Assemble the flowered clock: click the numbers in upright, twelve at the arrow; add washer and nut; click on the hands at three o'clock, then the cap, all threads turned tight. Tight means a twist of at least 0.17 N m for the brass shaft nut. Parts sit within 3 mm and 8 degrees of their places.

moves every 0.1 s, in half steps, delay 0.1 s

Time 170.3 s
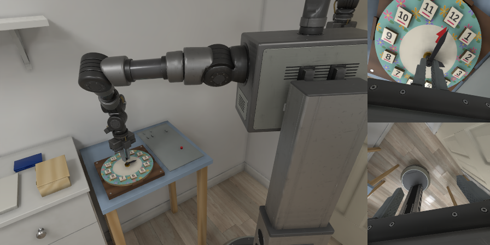C530 R675571525500600501600500503110e710491473 L424673463500600500569500572012e428554425

L502506499
L500508500
L499512498500502500500
L499512498
hold
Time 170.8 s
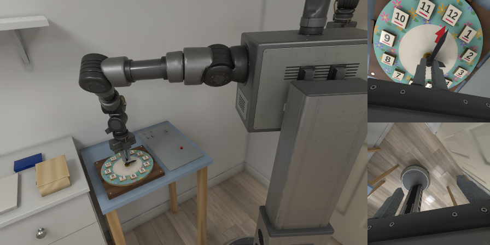C530 R675571525500600501600500503110e710491473 L424675463500600500573500568012e428555425

L501504502
hold
hold
hold
L500504500
L500510500
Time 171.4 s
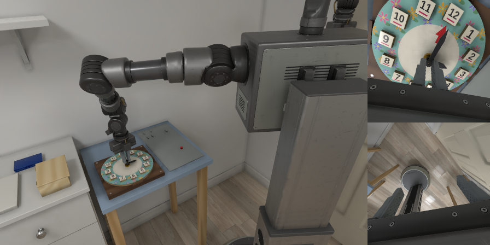C530 R675571525500600501600500503110e710491473 L424676462500600500573500568012e428556426

L502516499
L502514499
L500512500
L501514502
L501516502
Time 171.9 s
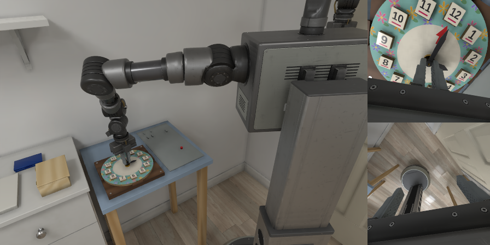C530 R675571525500600501600500503110e710491473 L424678462500600500573500568012e428558426

L501514502
L501510502
L501504502499500498510
hold
hold
